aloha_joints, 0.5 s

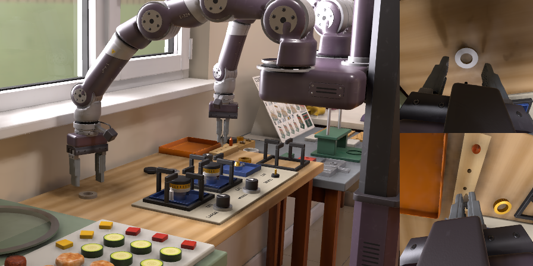R joints 21 65 19 76 0 20 46, 467 -341 61, 0 0 -100, -92 -39 0, 10. L joints 8 77 19 46 0 39 -30, 560 263 48, -1 0 -100, -37 -93 0, 62. Torso joints 874. Base. Camera -432 1540 514, 45 -87 -21, -88 -47 3
[0.148, 1.344, 0.325, 0.802, -0.003, 0.675, -0.528, 0.65, 0.360, 1.128, 0.336, 1.324, 0.004, 0.350, 0.801, 0.11, 0.874, 0.000, 0.000, 0.000]

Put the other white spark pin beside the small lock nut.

[0.147, 1.344, 0.325, 0.802, -0.003, 0.675, -0.527, 0.65, 0.167, 0.907, 0.499, 1.635, -0.001, 0.105, 0.981, 0.00, 0.874, 0.000, 0.000, 0.000]
